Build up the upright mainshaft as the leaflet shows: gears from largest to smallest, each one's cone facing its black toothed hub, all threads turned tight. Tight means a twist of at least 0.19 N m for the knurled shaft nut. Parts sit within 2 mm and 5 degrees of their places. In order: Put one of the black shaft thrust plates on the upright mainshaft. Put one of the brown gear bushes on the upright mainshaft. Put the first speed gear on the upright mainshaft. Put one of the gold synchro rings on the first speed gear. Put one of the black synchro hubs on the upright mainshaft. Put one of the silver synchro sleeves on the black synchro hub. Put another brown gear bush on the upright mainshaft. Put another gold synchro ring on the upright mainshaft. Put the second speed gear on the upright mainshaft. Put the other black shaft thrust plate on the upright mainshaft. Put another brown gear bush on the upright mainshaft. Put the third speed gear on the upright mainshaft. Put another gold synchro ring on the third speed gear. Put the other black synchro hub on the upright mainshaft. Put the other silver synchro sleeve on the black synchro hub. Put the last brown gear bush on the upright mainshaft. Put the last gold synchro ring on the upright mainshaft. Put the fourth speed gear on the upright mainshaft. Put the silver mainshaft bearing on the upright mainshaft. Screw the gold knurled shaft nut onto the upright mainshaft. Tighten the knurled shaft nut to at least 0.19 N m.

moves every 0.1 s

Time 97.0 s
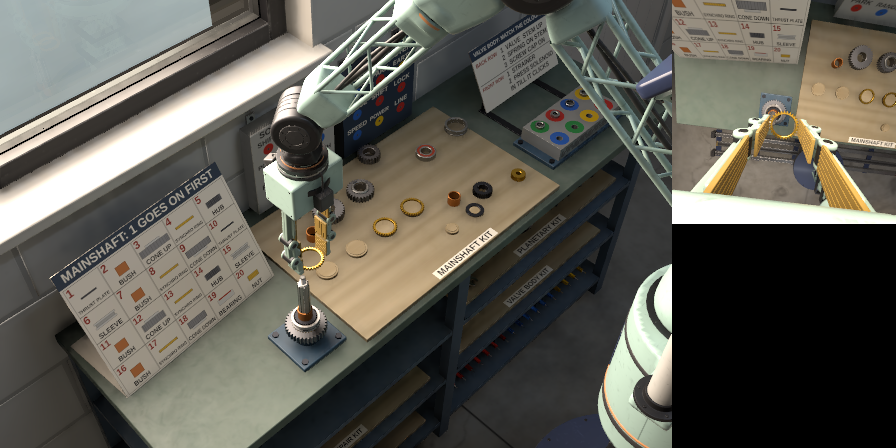C548 R473825517501600501572499569056e556658503

R491506482
R495504490
R497503494
R499502497
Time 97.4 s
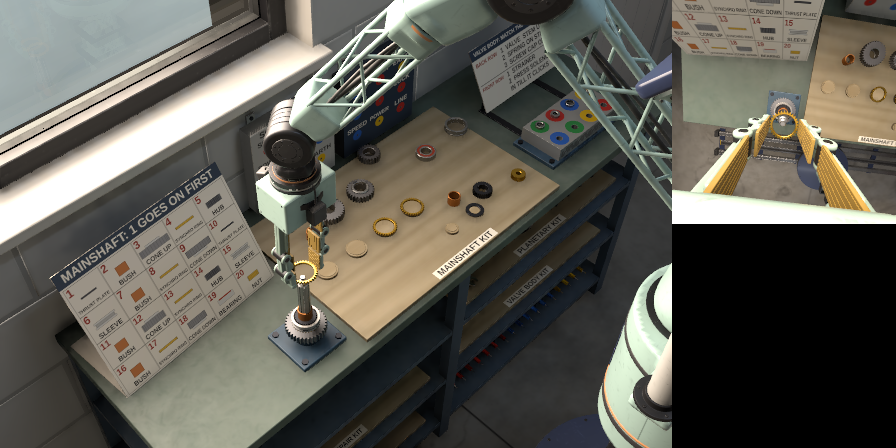C548 R471827512500600500572500569056e554659501

hold
hold
hold
R500511500
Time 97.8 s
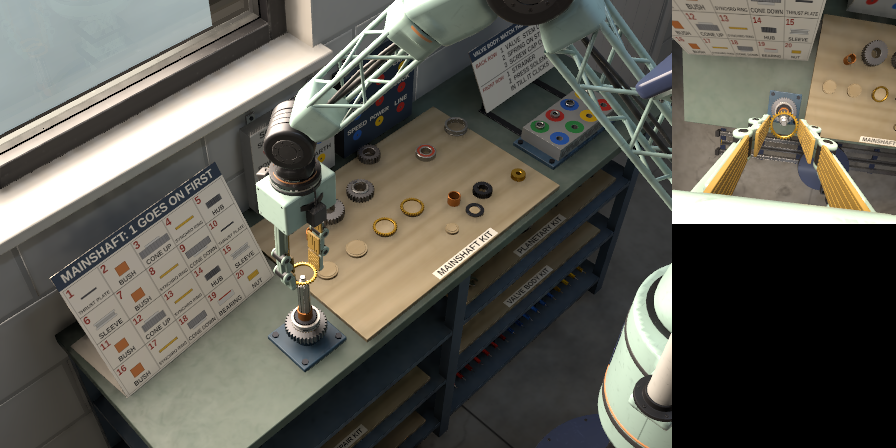C548 R470827512500600500572500569056e554659501

R500523500
R499537500
R499543500
R500548500
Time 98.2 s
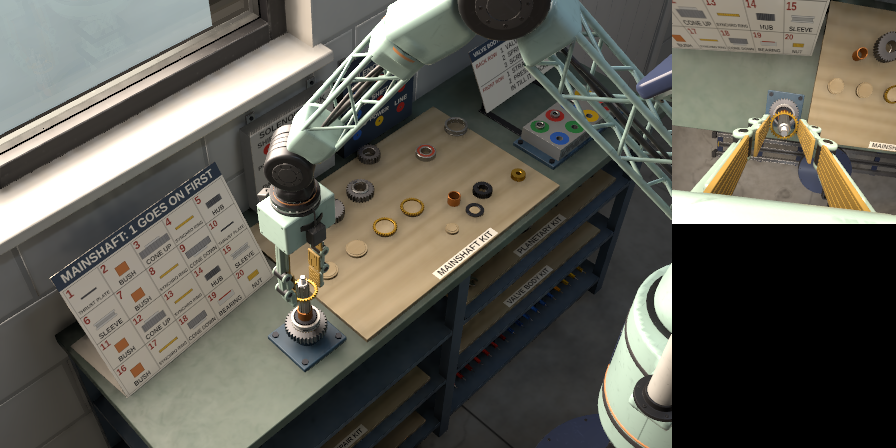C548 R470842512501600500572500569056e546666502

R500548500
R501540500
R501531500
R500519500
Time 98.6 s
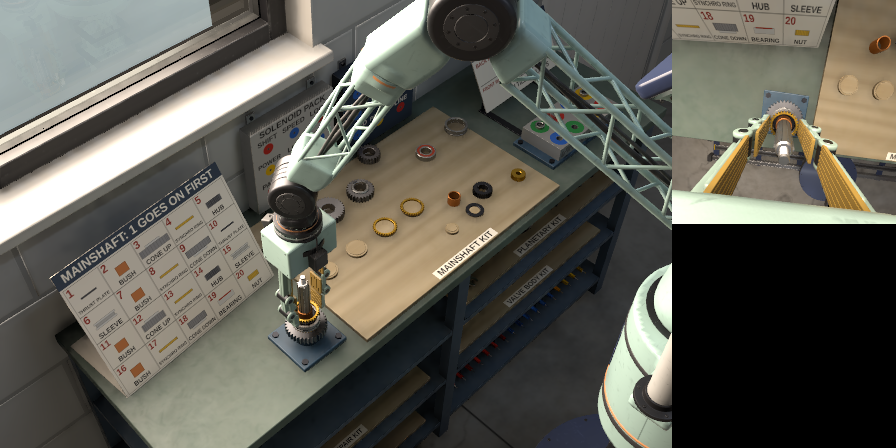C548 R471858512500600500572500569056e537676503

R500511500
R500504500
hold
hold
R500501500500500500513
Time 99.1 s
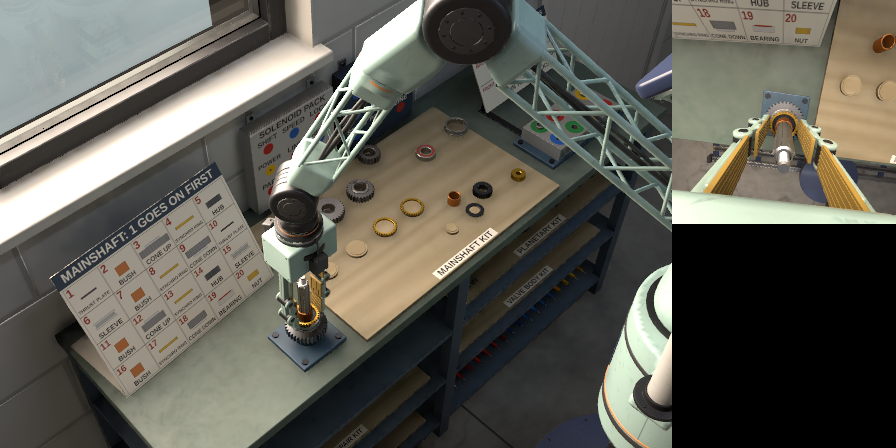C548 R470860512500600500572500569056e535677503

hold
hold
hold
hold
hold
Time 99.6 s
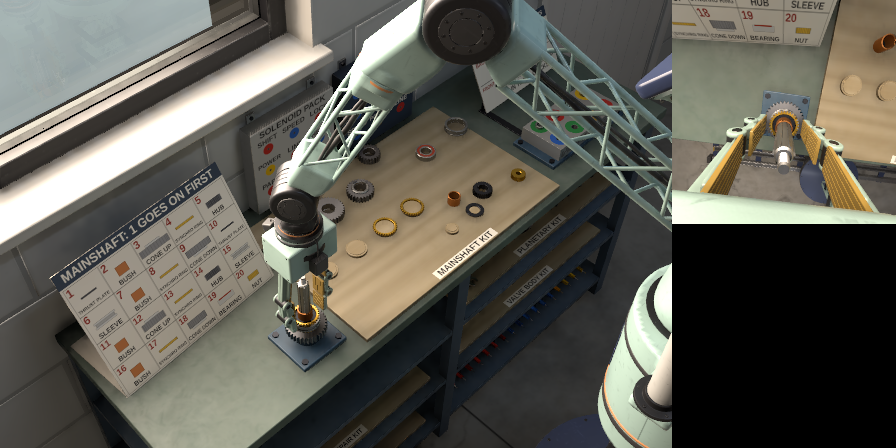C548 R470860512500600500572500569070e535677503

R500490500500500500525
R500478500
R500462500
R500452500
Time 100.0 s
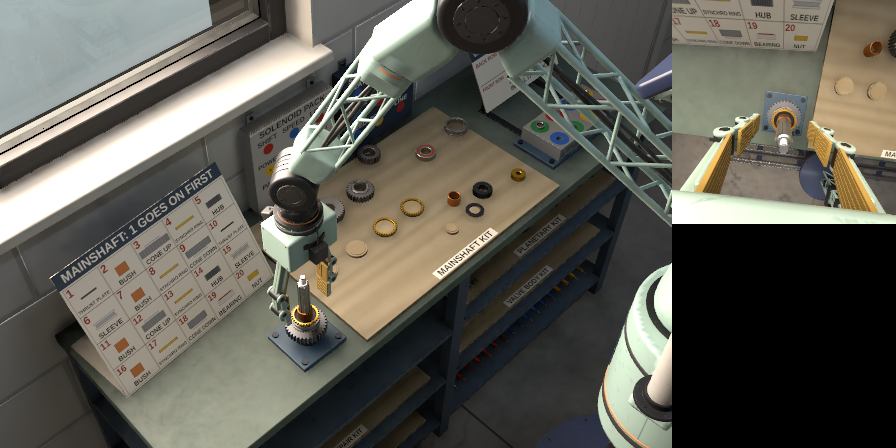C548 R470850512499600500572500569095e540672503

R501446503
R501447509
R502459526500501499500
R505474542500502499500
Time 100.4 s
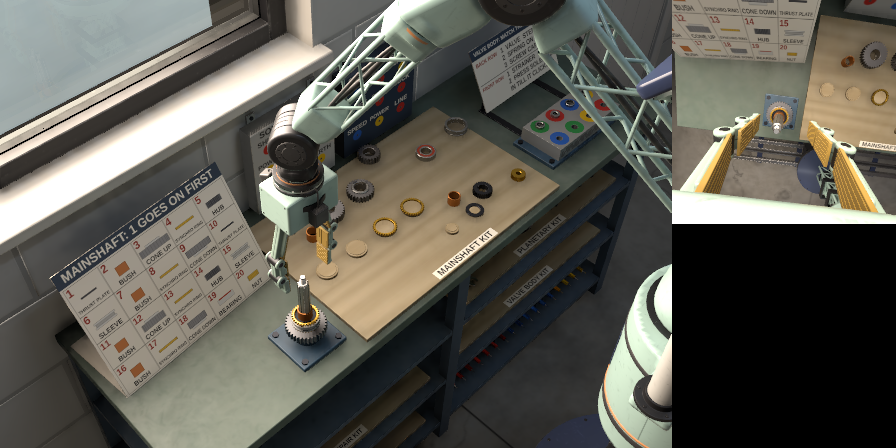C548 R471830518499600500573500569095e552661504

R506493553499503499500
R506506556500503499500
R506516555500503499500
R507520553501503499500
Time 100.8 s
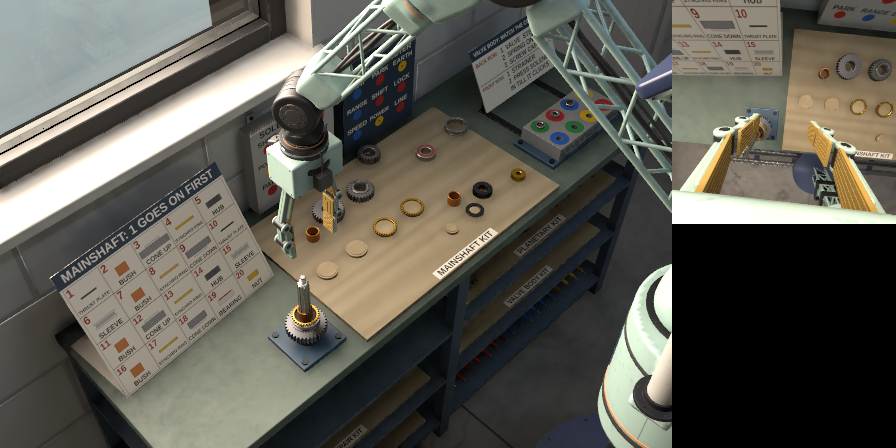C548 R473833540500600498575501566095e553663516

R507524553502503500500
R506527552502503500500
R507528551502503500500
R506529551502503500500
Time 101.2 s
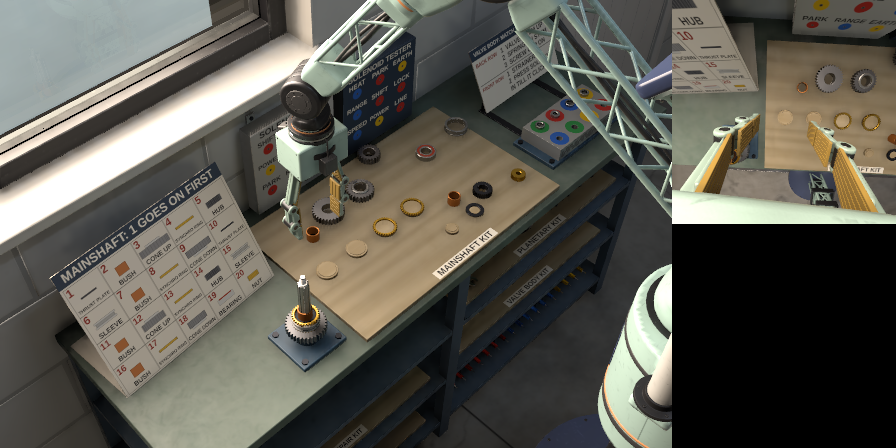C548 R476843561501600499578500562095e549670530

R506528550502503501500
R506527550502503501500
R507528550502503501500
R506529550502503500500
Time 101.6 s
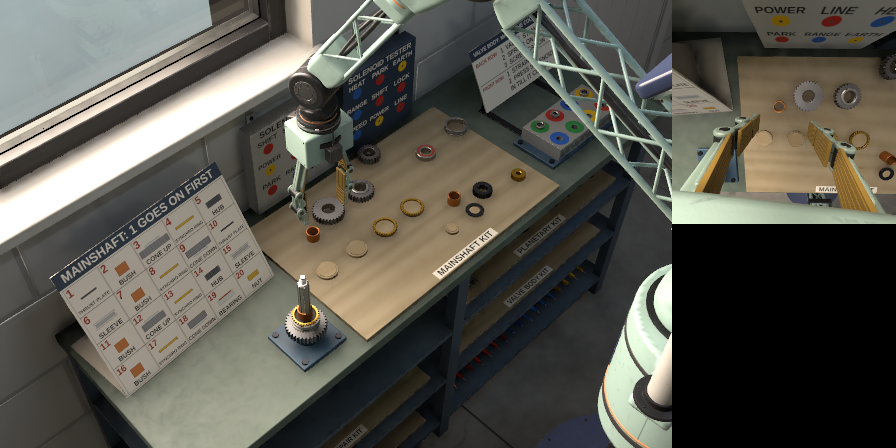C548 R478855582500600499581501559095e546679545

R506529548502503500500
R505530543502503500500
R504527532502502501500
R502522520502501501500
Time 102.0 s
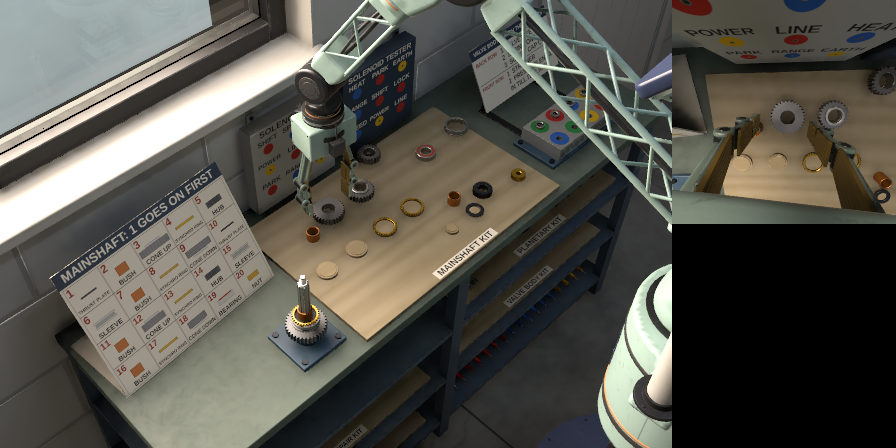C548 R480866597501600499583500556095e544690557

R501515509
R500510504
hold
R500501500501501500500
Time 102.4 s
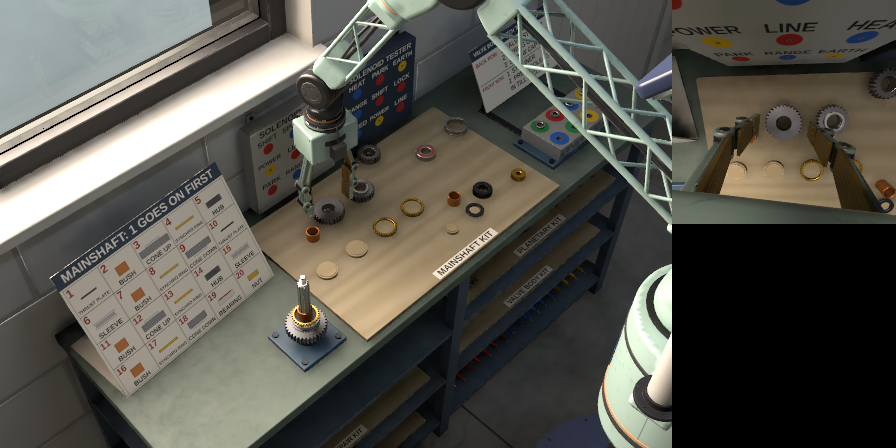C548 R480869599500600500583500556095e543693560

hold
hold
hold
R500509499
R500517500
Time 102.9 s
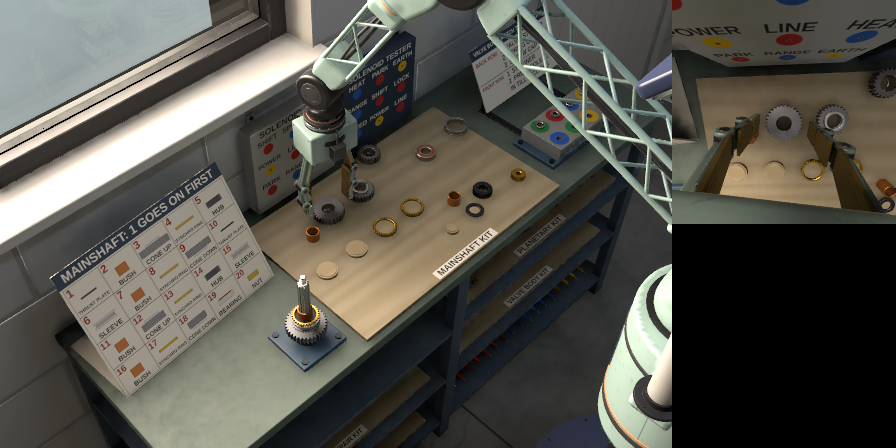C548 R480870599500600500583500555095e542693559

R500519500
R500512500
R500505500
hold
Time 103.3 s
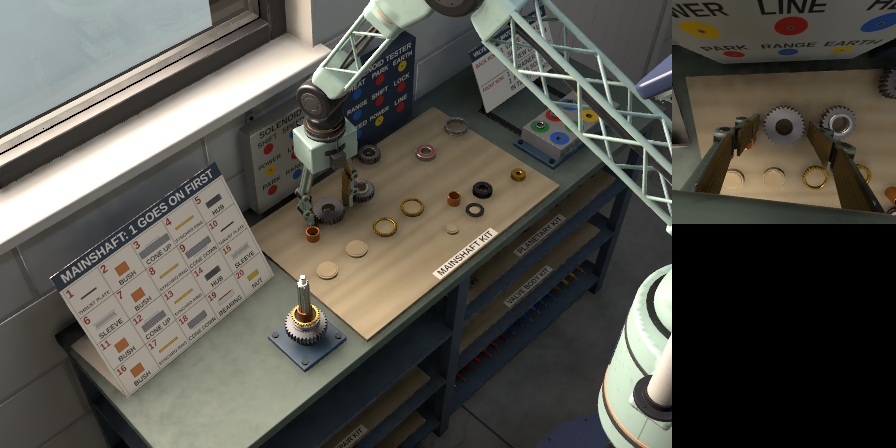C548 R480876599500600500583500555095e540697561

hold
R500499500500500501477
R500500500
hold
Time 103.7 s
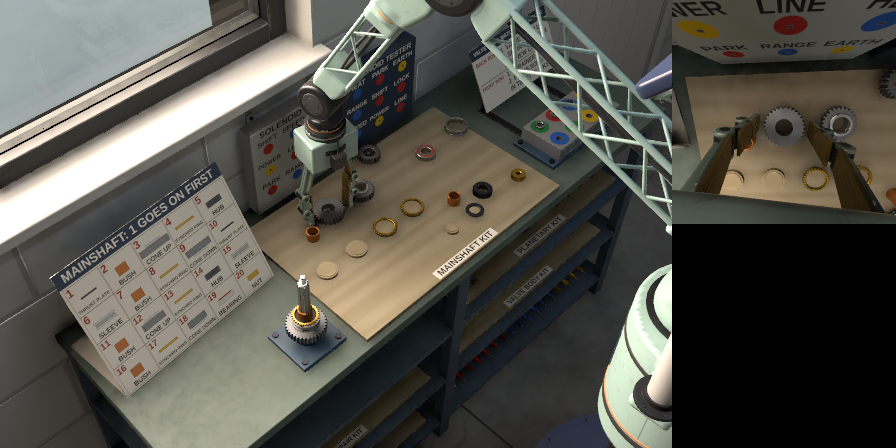C548 R480876599500600500583500555094e540697561

hold
hold
hold
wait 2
R500490499500500500490
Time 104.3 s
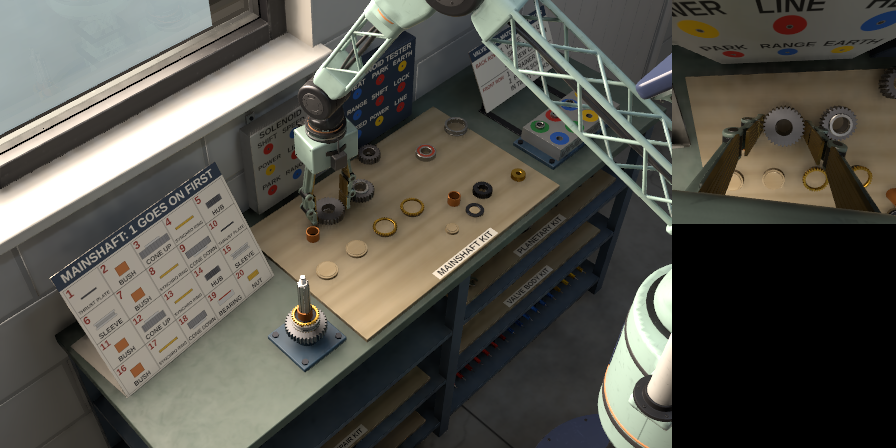C548 R480876599500600500583500555078e540697561

R499480497
R498466488500499500500
R497458476500498499500
R496459463500498499500
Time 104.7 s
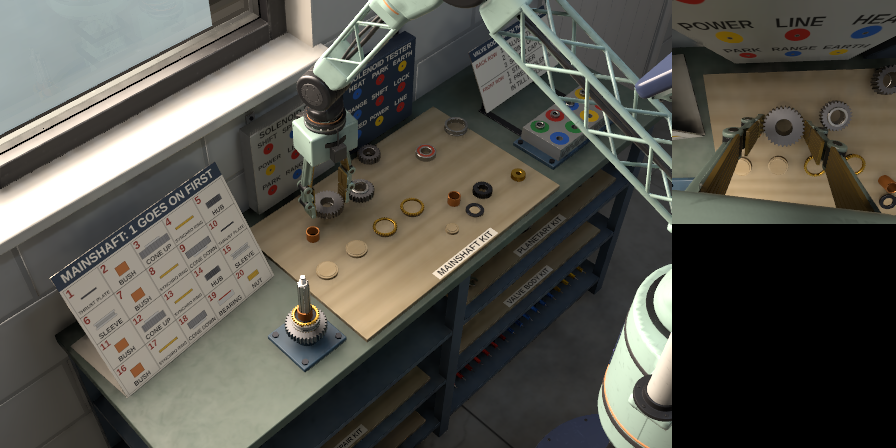C548 R480865594499600500583501556077e544689555

R495464455500497499500
R494470451499497499500
R494470451499497499500
R494470452499497500500
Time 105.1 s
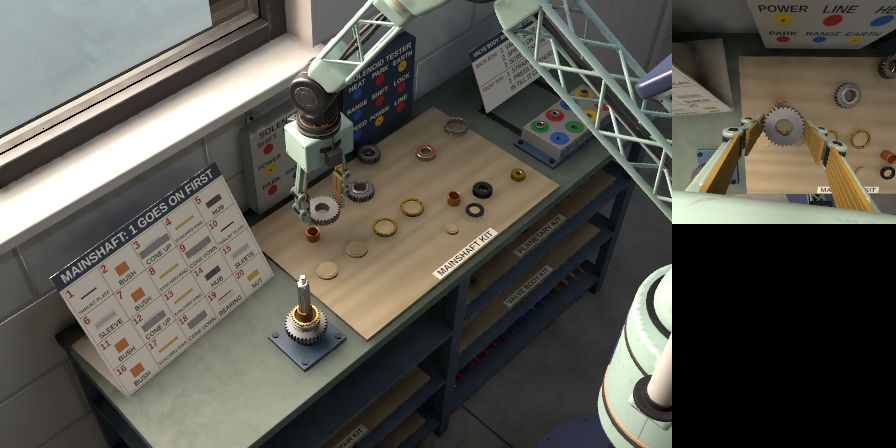C548 R477852575500600501580499559077e547677541

R494470451498497500500
R494470451498497500500
R494470451498497499500
R494470451499497499500
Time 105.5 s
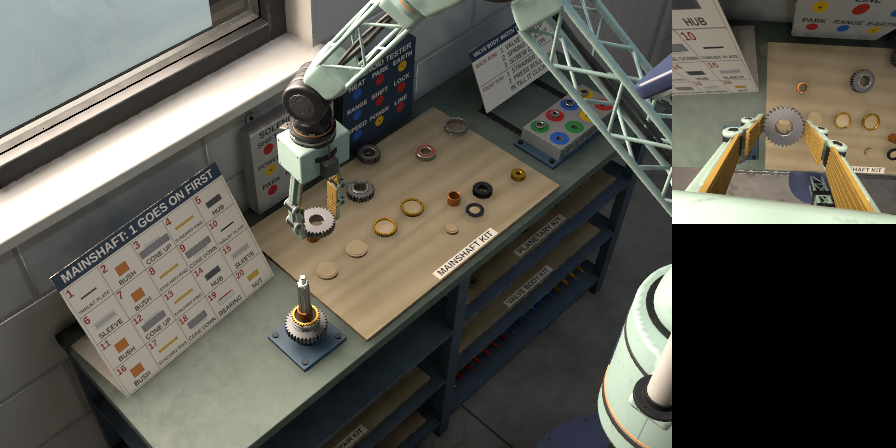C548 R475840555499600501578500563077e550668527

R493469451499497499500
R494469451499497500500
R494470451499497500500
R494473450498497500500
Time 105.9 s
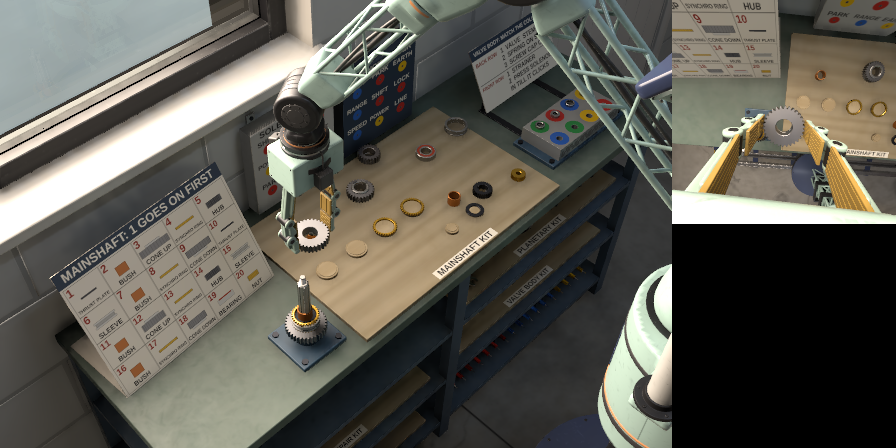C548 R473828535499600502575499566077e555660513

R493478449498497499500
R494488455
R495497463499498500500
R497503475
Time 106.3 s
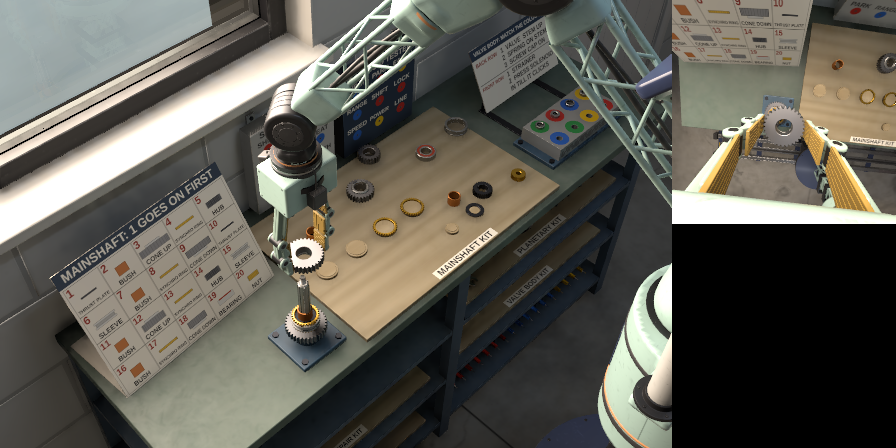C548 R471823517500600501573499568077e556658503

R498505483
R499504491
R499503495499499500500
hold
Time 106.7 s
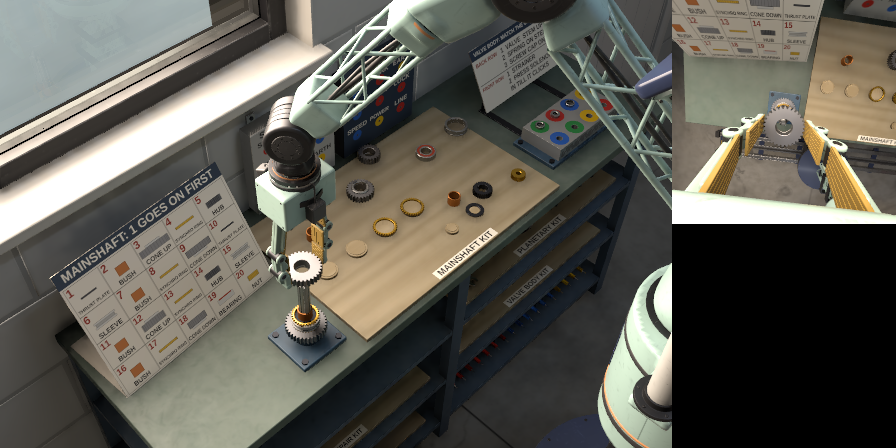C548 R470825512500600500572500569077e555659501

hold
hold
R500507500
R500518499
